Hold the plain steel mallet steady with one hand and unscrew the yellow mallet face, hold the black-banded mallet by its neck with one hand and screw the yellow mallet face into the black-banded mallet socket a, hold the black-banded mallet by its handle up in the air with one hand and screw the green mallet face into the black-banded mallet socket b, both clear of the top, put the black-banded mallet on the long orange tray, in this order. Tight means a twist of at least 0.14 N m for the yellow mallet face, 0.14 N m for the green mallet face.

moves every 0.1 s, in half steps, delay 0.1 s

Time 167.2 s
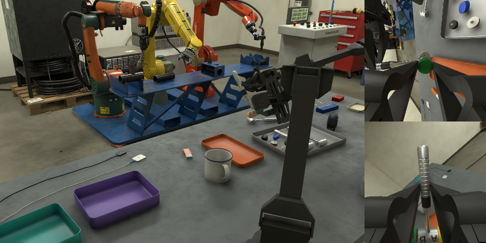C523 R552588546412504453467564569015 L566608524464562569528578444023

L498466501471560566500
L498468501456582591500
L498468501451592599500
L499466503450594601500
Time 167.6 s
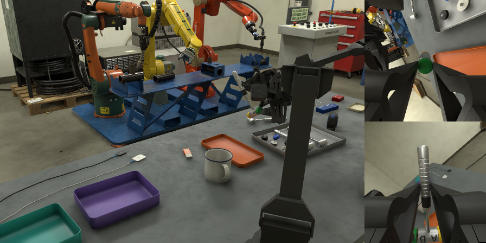C523 R552588545412505453466564569015 L566608524464563569487570430023

L499466503448594602500
L500464504448594602500
L501464506448594602500
L502466508448594602500
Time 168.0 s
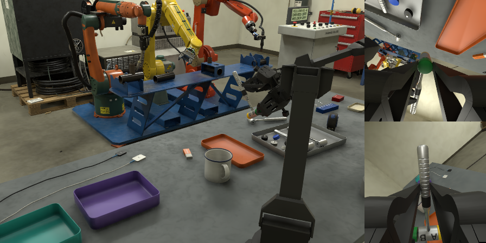C523 R552588545412505453466564569015 L566608523464565567421517441023

L502468508448594602500
L503468510449596604500
L503468510449596604500
L503468510449596604500
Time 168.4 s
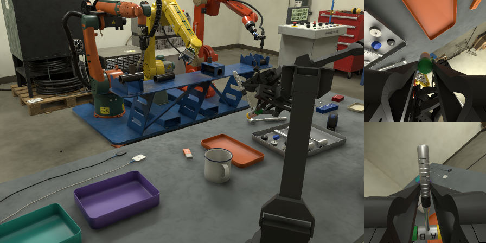C523 R552588545412504453466564569015 L566608523462566565412452497023

L503468510449596604500
L503468510448596605500
L504470512448598605500
L504470512448598605500
